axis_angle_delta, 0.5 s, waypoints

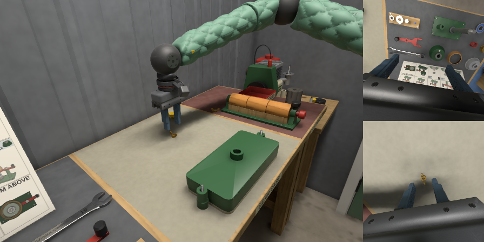R 717 174 52, 0 0 -100, -4 100 0, 40. L 538 659 275, 0 0 -100, 0 100 0, 110. Camera 246 567 366, 66 -61 -45, -70 -71 -7

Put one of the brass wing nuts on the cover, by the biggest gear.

right position: -0.1 0.0 -3.8; rotation: -0.10 0.14 0.98 1.0; gripper: 3.0
left position: 0.0 0.0 0.0
